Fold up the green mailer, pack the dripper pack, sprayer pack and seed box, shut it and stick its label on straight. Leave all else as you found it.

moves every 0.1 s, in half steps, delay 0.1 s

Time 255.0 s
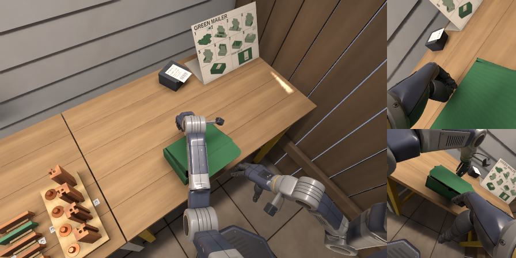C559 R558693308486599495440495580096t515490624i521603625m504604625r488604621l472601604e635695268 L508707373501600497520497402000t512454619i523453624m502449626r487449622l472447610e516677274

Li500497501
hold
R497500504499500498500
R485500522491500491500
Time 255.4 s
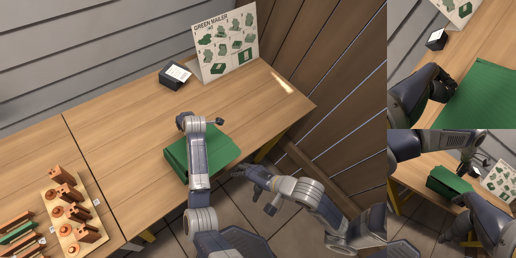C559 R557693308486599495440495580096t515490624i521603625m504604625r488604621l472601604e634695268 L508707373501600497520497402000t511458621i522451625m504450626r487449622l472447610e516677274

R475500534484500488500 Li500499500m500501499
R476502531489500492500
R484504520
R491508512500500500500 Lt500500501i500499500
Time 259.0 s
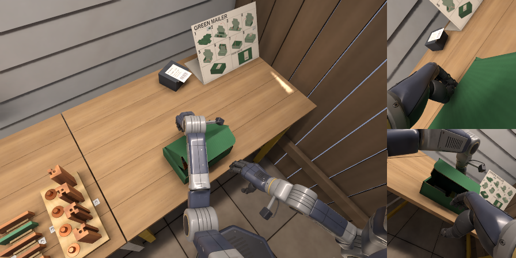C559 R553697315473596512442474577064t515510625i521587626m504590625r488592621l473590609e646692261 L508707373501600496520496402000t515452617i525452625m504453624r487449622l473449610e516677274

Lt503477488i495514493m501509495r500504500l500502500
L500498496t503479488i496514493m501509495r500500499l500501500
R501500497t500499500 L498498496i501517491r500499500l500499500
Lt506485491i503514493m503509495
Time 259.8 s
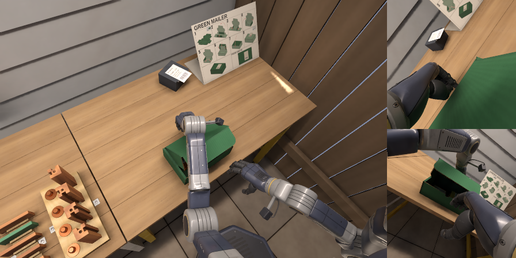C559 R553697314473596512442474577072t515503624i521591626m504591625r488592621l473590609e646692261 L507707373501600497520497402000t514447617i525454624m503451625r487449622l473447610e516677274

R482432535530498509500t500507500i500497500m500498500r500494500l499498500 Lt498510503i499496501r500500499l500500499
R476412547538496511500t500501500m500499500r500499500l499500499 Lr500500499
R473410551539496513500t500504500i500496500m500496500r500497500l499502499 Lt497509503r500499500l500498500
R465430553540498519500t501515499i500491500l499499498 Lt497509502i501497501
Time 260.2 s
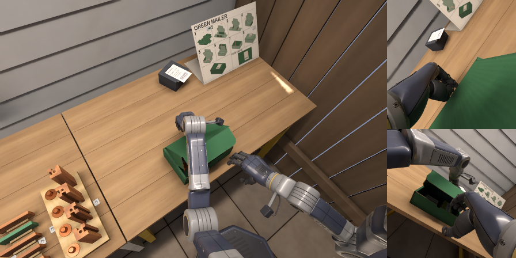C559 R549683323467589531442455568062t515509624i521587626m504586625r488586621l473583611e639694265 L507707373501600497520497402000t514450617i524452625m504451625r487449621l473448609e516677274

R452460554540500528500t500501500i500500499m500499500r500499500l499501499 Li502497501
R446482552539502533500t500499500i500499500m500498500r500499500l500497499 Lt496509502i502496501
R449496548536500533500r500499500l500501499 Lt496509502
R462512535524498523500l500500499
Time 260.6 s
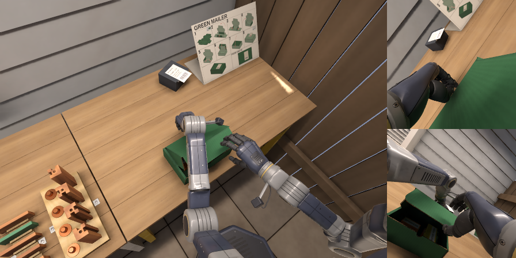C559 R538673337452568555455427551053t515514624i521582625m504582625r488582621l473582610e638694266 L507707373501600497520497402000t514451616i524452625m504452625r487449622l473447609e516677274

R478526519511498512500
R489530508506500506500
R496534505504500503500 Lt495514504i502493502m500497501
R497534504 Lt495516504
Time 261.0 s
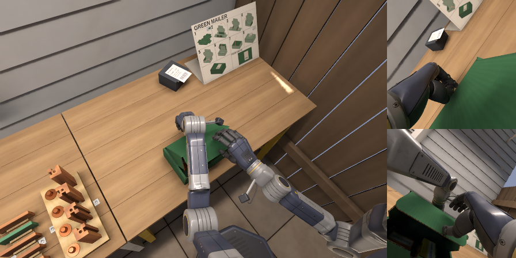C559 R533678341446558561461419543052t515514624i521581626m504580625r488581621l473583609e638694265 L507707373501600497520497402000t514452616i524453625m504452624r487449622l473447609e516677274

R496530505501500502500 Lt495516504i502493502
R491526509 Lt495515504
R490526515501500502500t500499500 Lt499508503i500497501
R488524516 Lt501506503i499498501
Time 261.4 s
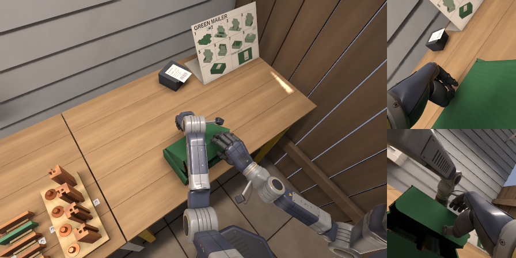C559 R532685343445557561462418543052t515514624i521581626m504580625r488581621l473583609e637694265 L507706373501600497520497402000t510464619i525449626m504450625r487449622l473447609e516676274

R488524516503500501500 Lt502507503i499501500
R490524515498500496500 Lt504492498i498510496m500505498
R492524511491500491500 Lt505479492i496518493m501508496
R497522506487500489500 Lt506472487i496518491m501510494
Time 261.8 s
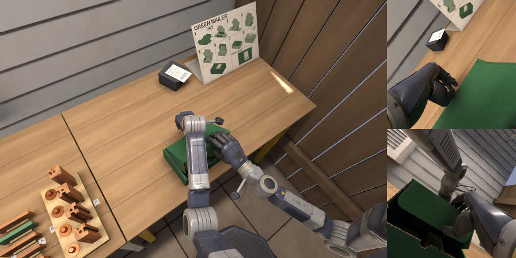C559 R529690346446559560460419544052t515513624i521581626m504580625r488581621l473583609e635695267 L507706373501600497520497402000t512461619i523454624m504452624r487449622l473447609e516677274

R496518502487500489500 Lt505478490m501508496
R498512501492500493500 Lt505486494i503510496m499506497
Lt504494498i504504499m498504498
Lt503500500i501502499m499504498r500502500l500501500
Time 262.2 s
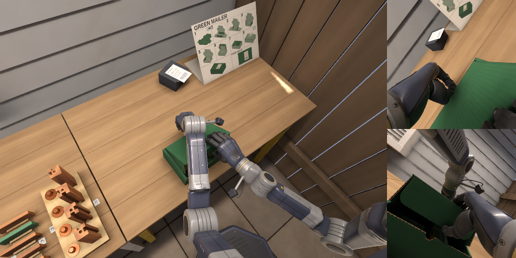C559 R529694347450567555455426550053t515512624i521581626m504580625r488581621l473583609e633695268 L507707373501600497520497402000t512456618i524456623m504451625r487449622l473447609e516677274

Rt500501501 Lt504489495i496508496m501507496r500504500l500504500
Lt506478489i496514493m502510495
R498502501494502494500 Lt505481491i496512494m501509495
R497506504485502485500t500502500 Lt506479490i496512493m500511494
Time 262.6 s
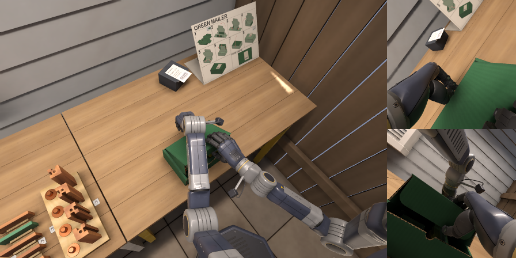C559 R529694347451568555455427551053t515512625i521581626m504580625r488581621l473583609e633695269 L507707373501600497520497402000t512455618i521458622m506450626r487452622l473450610e516677274

R496506502478500480500 Li498514492
R497508499477498478500i500498500m500499500r500496500l500496500 Lt508478489i498515491m501513493
R499508498477498478500t500507499i500495500m500497500r500494500l500494500 Lm498513493
R502508495476500477500 Lm499514493
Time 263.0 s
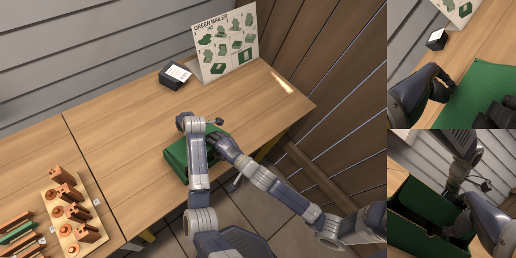C559 R529696347462582542445443561055t515511625i521581626m504581625r488579621l473580609e627695274 L507707373501600497520497402000t511454618i520459622m504449626r487453622l473451609e516677274

R504508491476500477500t500508499 Lt507479489i499513493
R504508491477500478500m500497499r500497500l500499500 Lt506486494i499509496m503512495
R502504492482500485500i500496499 Lt504494498i501505498m502510495
Lt504501500i502499500m502506496r500498500
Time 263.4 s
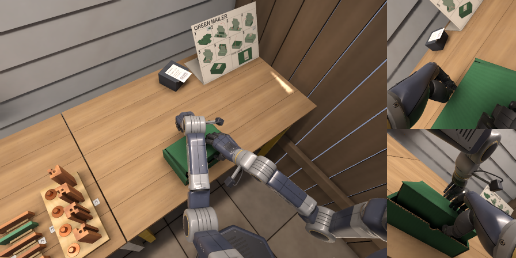C559 R530698345476593527438463569051t515514624i521580626m504581625r488575622l473577609e620694279 L507707373501600497520497402000t510455619i520459622m502450627r487453622l473451609e516677274

Rt500504500i500497500r500499500 Lt502508503i502495502m502505498r500501500
Rt500503500i500499500m500497500 Lt501508502m501504498r500501500
Rt500502500 Lt501507502i501492503m500500498r500497500l500496500
Rt500502500i500499500m500498500
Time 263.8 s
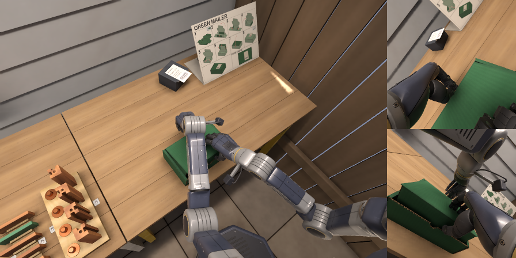C559 R530698345477594525437466570052t515513625i521579625m504581625r488575622l473577609e620694280 L507707373501600497520497402000t511458620i522457623m504451626r487453622l473451609e516677274

Rt500502500i500499500r500501500 Lt501506502l500497500
Rt500502500i500501500r500499500 Lt501502501i501498501m500501499
Rt500502500 Lt502487495i500507497m501505497
R509504495495500496500r500499500 Lt504475487i498515492m501509495
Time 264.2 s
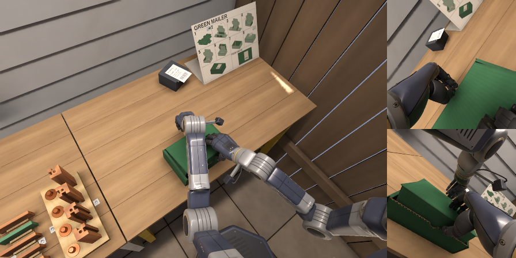C559 R530698345477594525437466570053t515512625i521580625m504580625r488574622l473577609e620694280 L507707373501600497520497402000t512460620i523452625m504450625r487449622l473447609e516677274

R518508488487500489500t500504500i500499500 Lt504474486i497515493m501510495
R523510483485500485500t500501500i500501500m500499500r500503500l500503500 Lt503484492i499508496m500507496
R523514483486500487500i500501500m500499500r500507500l500505500 Lt504493497i504504499m500506497
R518516483491500491500i500501500l500505500 Lt502501500i503498501m499504498
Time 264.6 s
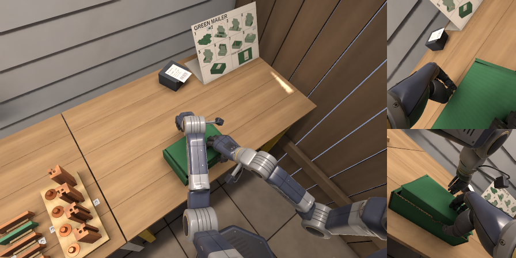C559 R534700342484597517435477572052t515514625i521580625m504582625r488576622l473578609e619694281 L507707373501600497520496402000t511454618i522458623m504449626r487449622l473447609e516677274

R515518485493500492500l500504500 Lt500510503i500495502m500505500r500504500l500504500
R515496481m500497500 L497480504i500493503m500501500r501500500l499500500
R519462476l500501500 L491454509i501495502r500499500l500499500
R531434490501500506500 L481442485504496498500t500506501i500494502m500496499r500495500l499495500
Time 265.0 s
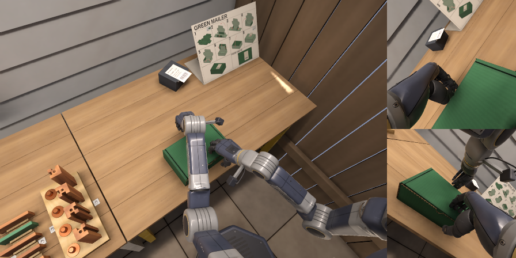C559 R537701338489598513434483573052t515514625i521581625m504580625r488581622l473583609e620694280 L507704373501600497520497402000t511462621i523452625m504451626r488451622l472448609e515675276

R545424512504498511500m500501500 L469444447510492497500t501508502i500488503m500488501r500492500l499493500
R555422529506498515500m500501500 L462448418513490495500t501512502i499483502m500486500r500488500l499487500
R561420542507498517500 L461446407515488494500t502511502i499483501m500484500r500485500l500485500
R557428542507498517500 L457448405515488494500i499487500r500488500
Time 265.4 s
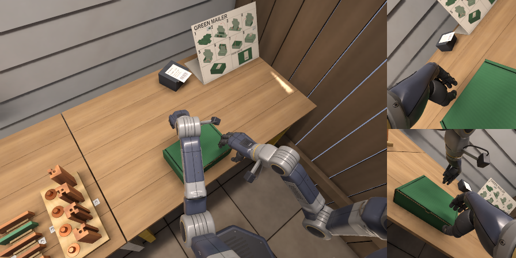C559 R547685342479597516435474572052t515514625i521581625m504580625r488581622l473583609e621694281 L500692362504600505526504404019t512473623i523439628m504438626r487440622l471437610e514682266

R546444534506498515500 L457448405515488494500t501497500i499499497m500499500r500498500l501500500
R528466521 L462450402515486494500t501501500i499495498m500497500r500496500l501496500
R511486508502500504500 L470452400517484498500t501506500i500493498m500493500r500492500l500492500
L484456395522482502500
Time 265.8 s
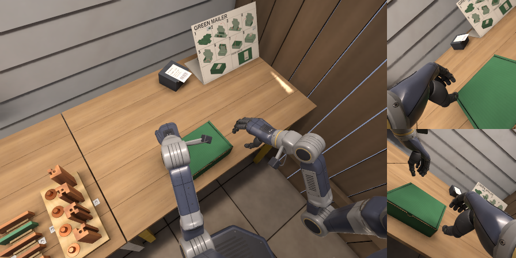C559 R555674348471594519437466570052t515514625i521581625m504580625r488581622l473583609e620694283 L491680342506598518537515408029t514475624i521431626m504431625r487431622l473430610e515688254

L499462389524480507500i500496500
L506468403523480508500t501501501i499499500r500499500
L507476430516486505500t501500501
L504488461510492501500
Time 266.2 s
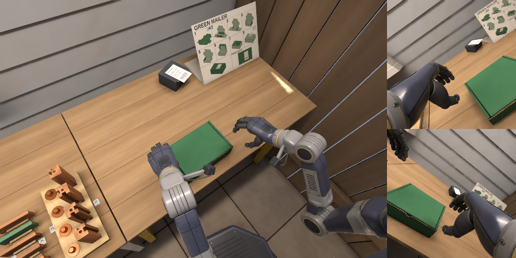C559 R555674348471594520437466570052t515514625i521581625m504580625r488581622l473583609e620694282 L490672321498593535548532418042t515482624i521425626m504425625r487424622l472423610e525694238

L501496486
hold
hold
hold
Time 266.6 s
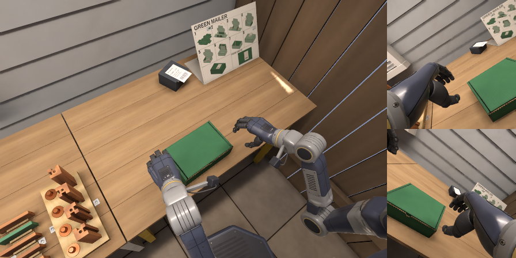C559 R555674348471594520437466570052t515514625i521581625m504580625r488581622l473583609e620694282 L489672318497593538550534420041t515481625i521425625m504425625r487424622l472423610e527694236

hold
hold
L502502499
hold
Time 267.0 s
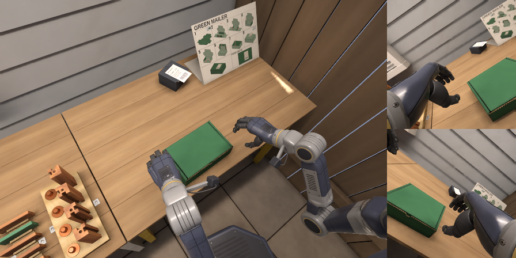C559 R555674348471594520437466570052t515514625i521581625m504580625r488581622l473583609e620694282 L490671318497593538550534420041t515481625i521425625m504425625r487424622l472423610e527694236

L502500499
hold
hold
B500499502
B502496509
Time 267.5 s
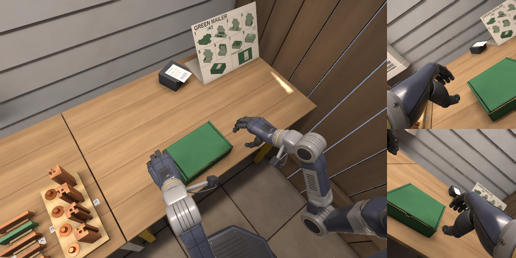C559 R555674348471594520437466570052t515514625i521581625m504580625r488581622l473583609e620694283 L490672318497593538550534420041t515481625i521425625m504425625r487424622l472423610e527694236

B504490521
B507484535
R505500502 B510479547
B513475557
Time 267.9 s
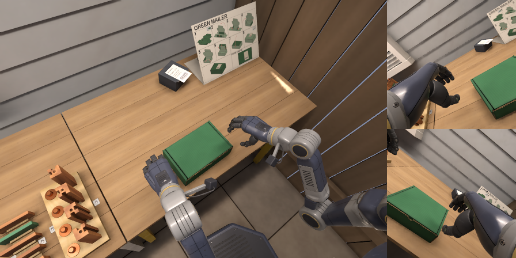C559 R548674349469594517430466563052t515514625i521581625m504580625r488581622l473583609e620694291 L486672312494593537558534426041t515481625i521425625m504425625r487424622l472423610e531694235

B514471564
B515469570
B516468573
B517468574
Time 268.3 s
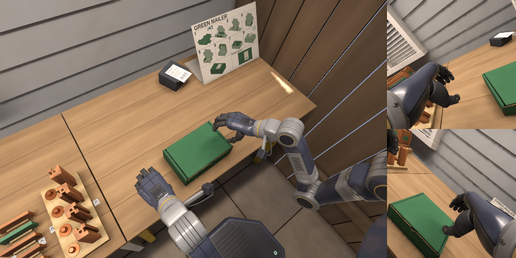C559 R533674350466594510419466547052t515514625i521581625m504580625r488581622l473583609e616694308 L480672301486593535572534439041t515481625i521425625m504425625r487424622l472423610e541694235

B516469571
B514471566
B513474559
B511478550
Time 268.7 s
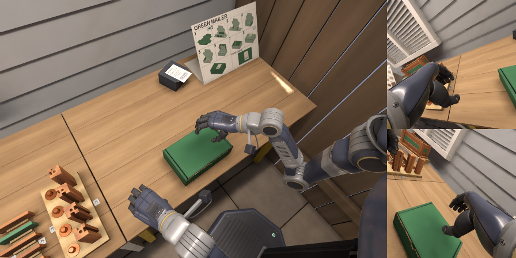C559 R519674348465594503411466530052t515514625i521581625m504580625r488581622l473583609e608694323 L477672289479593532583534455041t515481625i521425625m504425625r487424622l472423610e550694236

B508483539
B505488526
B502494513
hold
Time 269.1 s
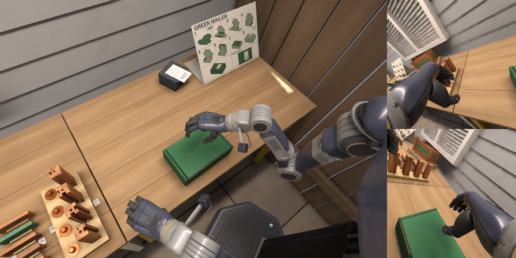C559 R513674346465594499409466522052t515514625i521581625m504580625r488581622l473583609e604694329 L476672284476593530586534462041t515481625i521425625m504425625r487424622l472423610e554694237

hold
hold
hold
hold
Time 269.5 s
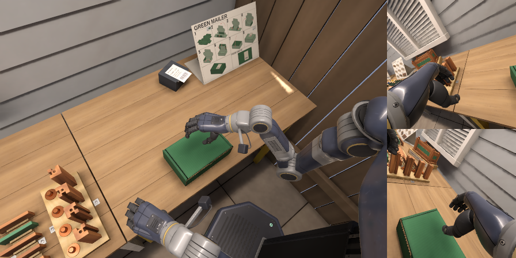C559 R513674345465594500409466522052t515514625i521581625m504580625r488581622l473583609e604694329 L476672283476593530586534462041t515481625i521425625m504425625r487424622l472423610e554694237

hold
hold
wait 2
Rt500496500i499505501m500493497r500498499
Rt500487501i497514501m500478486r500482492l501489500
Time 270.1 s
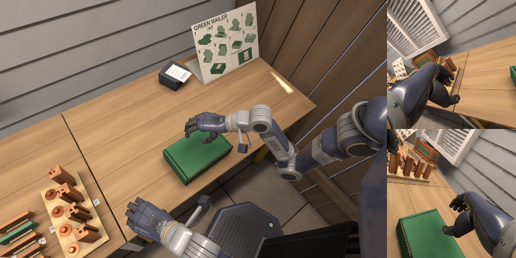C559 R513674346465594500409466522052t515513625i521582626m504579625r488580621l473583609e604694329 L476672284476593530586534462041t515481625i521425625m504425625r487424622l472423610e554694237

Rt500480499i496520499m501467467r501466475l504469491
Rt500480498i495518497m502474459r502464453l507457467
Rt500486498m502486470r503481458l504470455
Rm501496486r501494476l502490465
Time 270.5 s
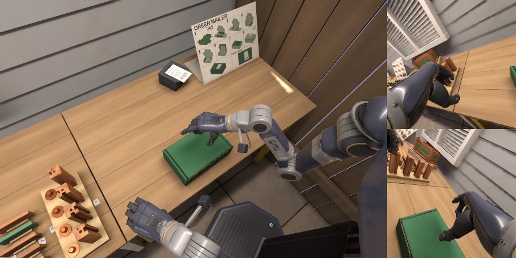C559 R513674346465594500409466522069t515490623i515604624m506544582r490540576l479538577e604694329 L476672284476593530586534462041t515481625i521425625m504425625r487424622l472423610e554694237

Rm500498493l500500483
Ri500501500m500500495r500500498
Rr500501496l501500497
hold
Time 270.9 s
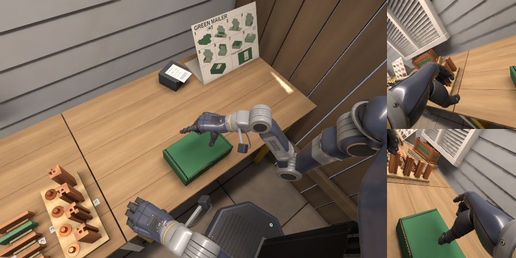C559 R513674346465594500409466522072t515488623i515606623m506543575r490540569l479538560e604694329 L476672284476593530586534462041t515481625i521425625m504425625r487424622l472423610e554694237

Rr500500498
R502500512501502502500t500511502i500494502
R501500556504506507500t500517502i500488502
R501502598506510511500t500515501i500488501
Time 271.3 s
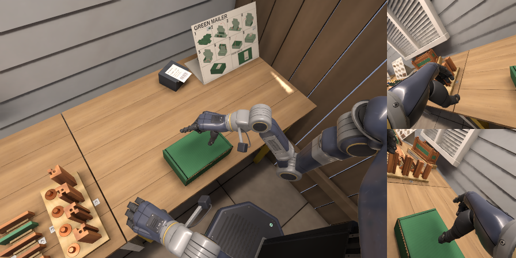C559 R513674351463593502410463523059t515497625i515599626m506543575r490540567l479539559e605694329 L476672284476593530586534462041t515481625i521425625m504425625r487424622l472423610e554694237

R501502611507512512500t500511500i500489500
R501500611508512514500t500510500i500490500
R501500611509512513500t500513500i500488500
R501502611509512513500t500512500i500489500
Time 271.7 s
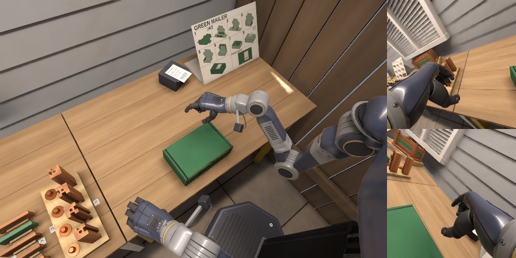C559 R513675376455589510416454529036t515512625i515584626m506543575r490540567l479539559e604693331 L476672284476593530586534462041t515481625i521425625m504425625r487424622l472423610e554694237

R501502611508512514500t500509500i500489500
R500502609507512512500t500503499i500494499m500500499r500500499
R500500609508512511500t500498500i500499500
R500500609509512513500t500502499i500495499
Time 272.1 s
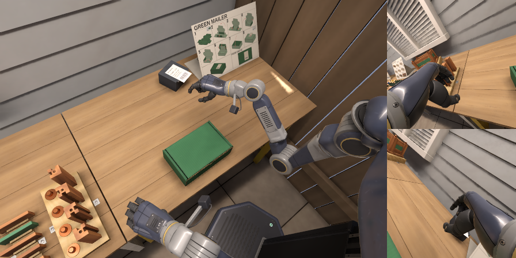C559 R512675401448583519423445533024t515519624i515575625m506543574r490540566l479539559e600692337 L476672284476593530586534462041t515481625i521425625m504425625r487424622l472423610e554694237

R502502608508512514500t501518496i502481496m500500498r500500498l500501498
R502502608508512514500t500503500i500497500m500500501r500499500l500501500
R500502609509512513500m500500501r500500501l500500501
R499502607509512513500r500500501
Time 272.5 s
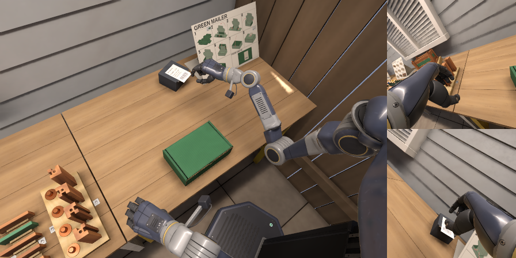C559 R512676426442577529432436535016t515525624i515569625m506543574r490540566l479539559e595688345 L477672284476593530586534462041t515481625i521425625m504425625r487424622l472423610e554694237

R500500605508512511500
R501500589506510511500i500501500
R501500547504506507500t500499500
hold
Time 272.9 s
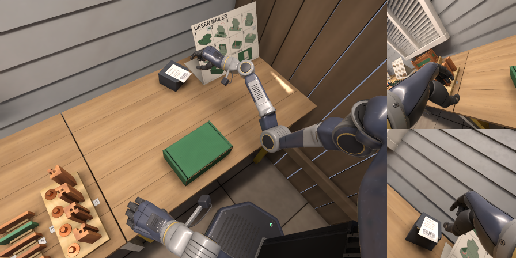C559 R512676445439571536439430537020t515522624i515572625m506543574r490540566l479539560e592684354 L477672284476593530586534462041t515481625i521425625m504425625r487424622l472423610e554694237

hold
hold
hold
hold
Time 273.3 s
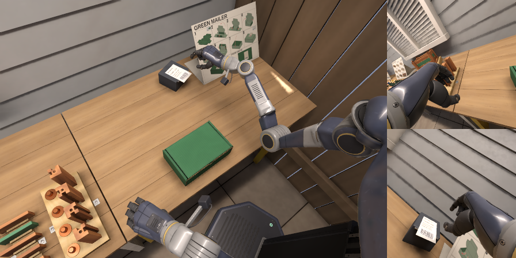C559 R512676445439571536440429537021t515522624i515572625m506543574r490540566l479539560e592684353 L477672284476593530586534462041t515481625i521425625m504425625r487424622l472423610e554694237

R499498498
R498498496 L499500498
hold
hold
hold
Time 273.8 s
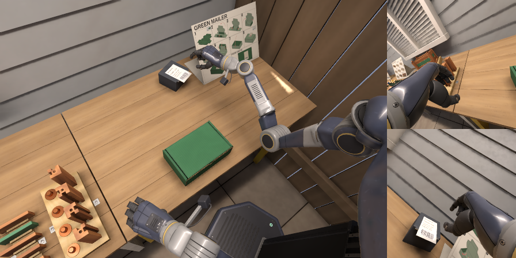C559 R512676445439571536440429537021t515522624i515572625m506543574r490540566l479539560e592684353 L476672284476593530586534462041t515481625i521425625m504425625r487424622l472423610e554694237

R502536495504500507500t500502500i500499500
R505576493508500511500t500506499i500495499m500500499r500500499l500500499
R510594492509500513500t500503500i500498500m500501500l501500500
R508592493509500516500t500499500i500501500r500501500
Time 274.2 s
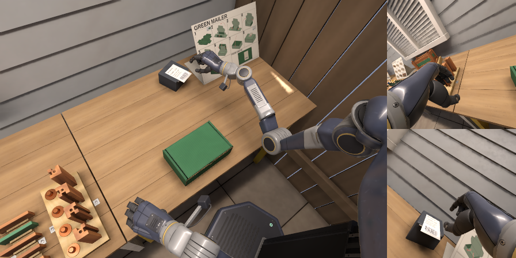C559 R512686444436566539443425534016t515525624i515569625m506543574r490540566l479539559e595687349 L476672284476593530586534462041t515481625i521425625m504425625r487424622l472423610e554694237

R504584495508500514500m500500501r500500501
R497570499506502511500t500499500i500501500
R487546505t500505499i500495499m500500499r500500499l500500499
R478524510503500501500t500501500i499499500m500500499r500500499l499500500
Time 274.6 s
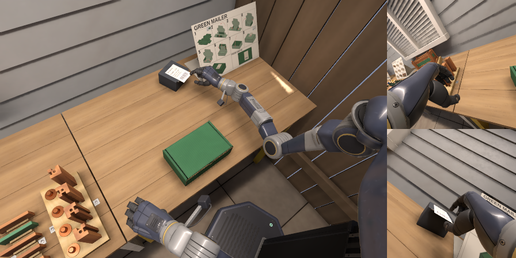C559 R512704444430558542451419531018t515523624i515571625m506543575r490540567l479539560e593687348 L476672284476593530586534462041t515481625i521425625m504425625r487424622l472423610e553694237

R475508513t500503500i500498500
R475500513t500498501i500503501m500500501
R475498513i500501501l501500500
R477498512
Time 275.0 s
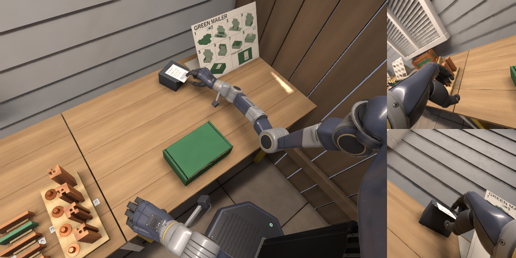C559 R506706447430558542451418530016t515525624i515570625m506543574r490540566l478539560e588682353 L476672284476593530586534462041t515481625i521425625m504425625r487424622l472423610e554694237

R486496508t500499500
hold
hold
Rt500505500i500494500
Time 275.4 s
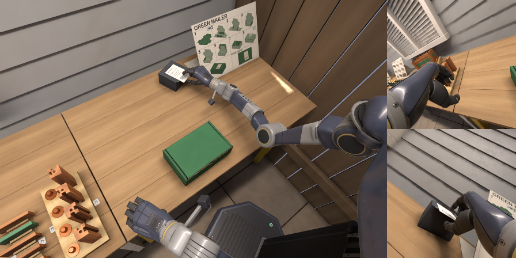C559 R503706449430558543451418530018t515524625i515570626m506544574r490540566l479539559e587681355 L476672284476593530586534462041t515481625i521425625m504425625r487424622l472423610e554694237

Ri500493500
Rt500505500i500493500
Rt500505500i500493500
Rt500504500i501493500
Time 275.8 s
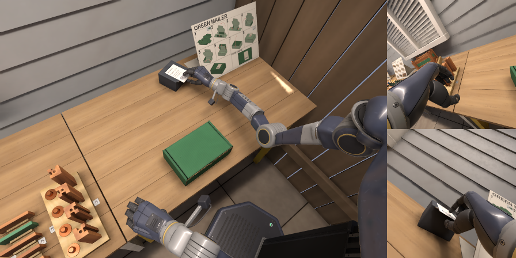C559 R503706449430558542451418530009t515529625i515563626m506544574r490540566l479539559e587681355 L476672284476593530586534462041t515481625i521425625m504425625r487424622l472423610e554694237

Rt500505500i501493500
Rt500505500i501493500
Rt500505500i501493499
Rt500505500i500497499
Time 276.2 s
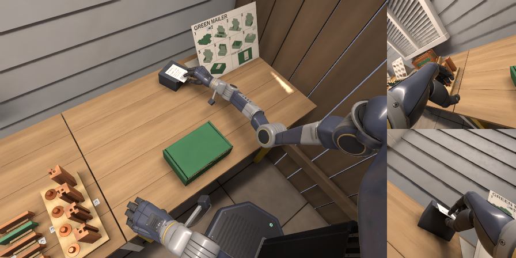C559 R503706449430558542451418530000t515535625i516556627m506544574r490540566l479539559e587681355 L476672284476593530586534462041t515481625i521425625m504425625r487424622l472423610e554694237

Rt500505500
Rt500503499i500497499
Rt500505498i501491498m500500499
Rt501509497i502486496m500500497r500500498l500500498
